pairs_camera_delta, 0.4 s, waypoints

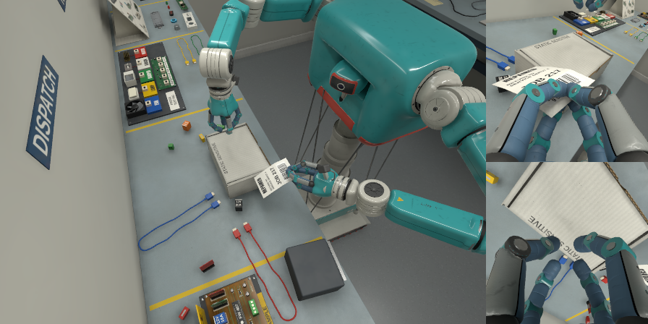R -51 -108 782, 5 59 81, 37 74 -56, 24, tips 0 -19 123, 18 0 123, 0 18 123, -19 0 123. L 136 26 723, -80 -28 53, 7 -92 -38, 0, tips 0 5 123, 7 0 123, 0 -6 122, -7 0 123. Base. Camera 761, -5 -59 -81

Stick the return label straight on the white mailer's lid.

R: position x=+0 y=+0 z=+0 rotation rx=+0.0 ry=+0.0 rz=+0.0 grip=+1 thumb thumb_x=+0 thumb_y=+1 thumb_z=+0 index index_x=+0 index_y=+0 index_z=+0 middle middle_x=+0 middle_y=+0 middle_z=+0 ring ring_x=+0 ring_y=+0 ring_z=+0 | L: position x=-57 y=-56 z=+43 rotation rx=-0.4 ry=-1.3 rz=-2.0 thumb thumb_x=+0 thumb_y=-10 thumb_z=-6 index index_x=-14 index_y=+0 index_z=-8 middle middle_x=+1 middle_y=+12 middle_z=-7 ring ring_x=+15 ring_y=-1 ring_z=-9 | base forward=+0 left=+0 turn_left=+0.0
